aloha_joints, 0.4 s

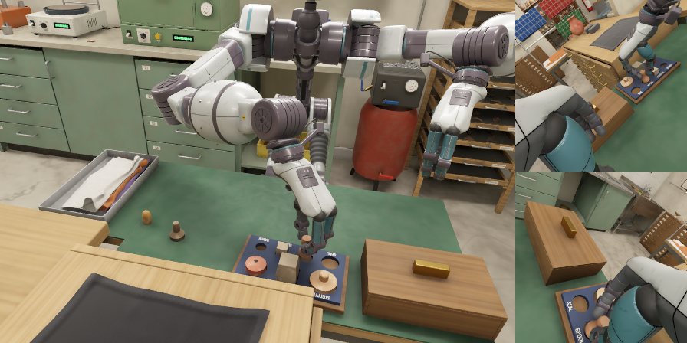R joints 114 20 -68 76 63 -69 17, 930 54 70, 0 0 -100, 82 57 0, 12, tips 21 39 153, 30 71 154, 6 71 155. L joints 149 65 -102 108 86 -61 26, 771 305 188, 0 1 -100, -94 33 0, 49, tips 21 -23 153, 30 -93 155, 6 -93 155. Torso joints 273. Camera 1501 22 576, -84 -11 -53, -15 99 3
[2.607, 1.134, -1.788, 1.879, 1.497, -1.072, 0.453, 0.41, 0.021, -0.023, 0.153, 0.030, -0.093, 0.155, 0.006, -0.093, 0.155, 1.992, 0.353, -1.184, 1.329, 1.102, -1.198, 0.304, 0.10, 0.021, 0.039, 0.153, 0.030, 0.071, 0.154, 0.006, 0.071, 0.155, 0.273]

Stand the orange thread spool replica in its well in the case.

[2.607, 1.133, -1.788, 1.879, 1.497, -1.072, 0.453, 0.42, 0.021, -0.023, 0.153, 0.030, -0.093, 0.155, 0.006, -0.093, 0.155, 1.990, 0.349, -1.184, 1.323, 1.101, -1.194, 0.302, 0.00, 0.021, 0.047, 0.151, 0.030, 0.068, 0.153, 0.006, 0.068, 0.153, 0.273]
